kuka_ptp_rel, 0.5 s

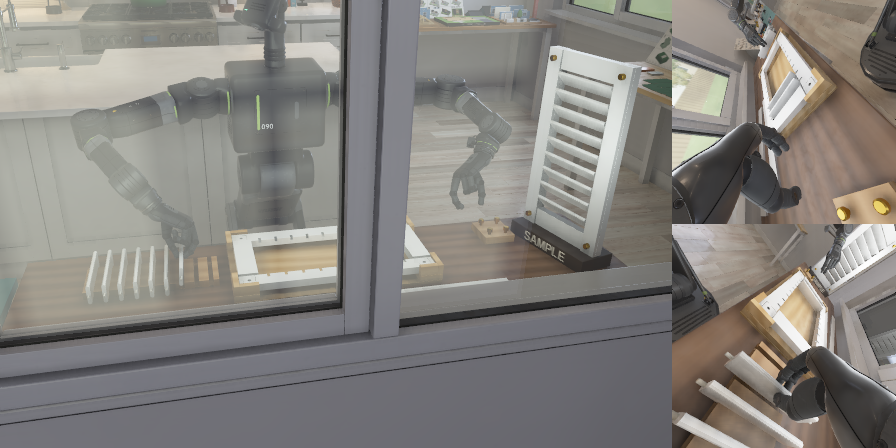R joints 69 74 -74 96 116 -60 -81, 451 -337 852, 20 -1 -98, 5 100 0, 5, tips 15 38 124, 23 58 126, 6 58 125, -10 40 59, -21 40 53. L joints 67 84 -67 87 126 -61 -100, 463 458 907, 42 5 -91, -12 99 0, 53, tips 15 -13 124, 24 -81 126, 6 -81 125, -10 -40 66, -22 -39 59. Torso joints 255. Base. Camera 1936 -357 1653, -86 25 -45, 27 96 1

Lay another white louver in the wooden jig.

R: PTP_REL {A1 5.35, A2 -5.85, A3 -0.94, A4 7.79, A5 -6.16, A6 2.26, A7 16.30}
R: GRIP(0.0)
R: SET_middle({middle_x 0.2, middle_y -1.0, middle_z -0.5})
R: SET_ring({ring_x -0.4, ring_y 1.3, ring_z -2.6})
R: SET_little({little_x -0.5, little_y 1.6, little_z -2.2})
L: PTP_REL {A1 -0.05, A2 -0.03, A3 -0.04, A4 -0.02, A5 0.00, A6 0.05, A7 -0.03}
L: GRIP(53.5)
